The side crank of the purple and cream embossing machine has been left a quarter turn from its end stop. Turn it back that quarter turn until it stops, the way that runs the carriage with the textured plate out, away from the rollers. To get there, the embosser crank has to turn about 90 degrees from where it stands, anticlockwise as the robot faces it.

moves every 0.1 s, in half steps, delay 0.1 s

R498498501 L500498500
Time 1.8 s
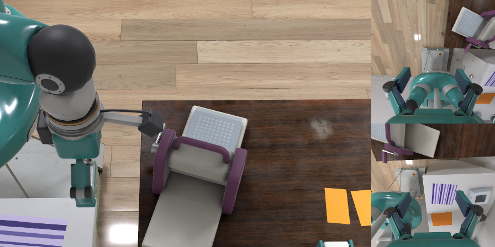C555 R468659341500600500502500400096e398603358 L486647453500600500502500400096e425609484

R502502515500502500500
R506510538501504497500
R509520564500508496500
R511526582499512494500
R513530590499512491500
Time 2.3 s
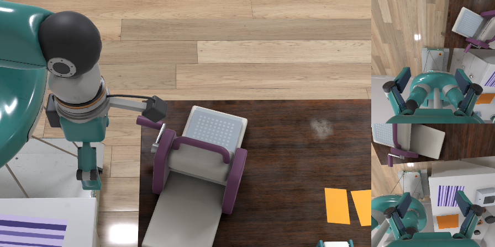C555 R469662351502600500498500400096e397603359 L486648453500600500502500400096e425609484

R514534591500512493500
R516536590500512493500
R516538590500512493500
R516540588500512493500
R516542588500512493500
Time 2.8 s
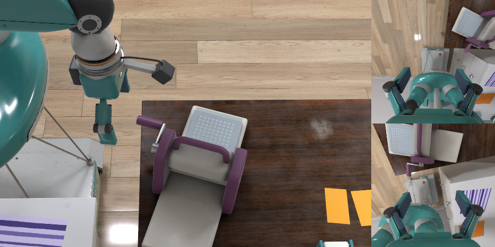C555 R474673377509600498486499401096e399602362 L486648453500600500502500400096e425609484

R517548585500512493500
R517554580500512493500
R517558569500512493500
R515560554500510493500
R514554536501508495500 L497496499
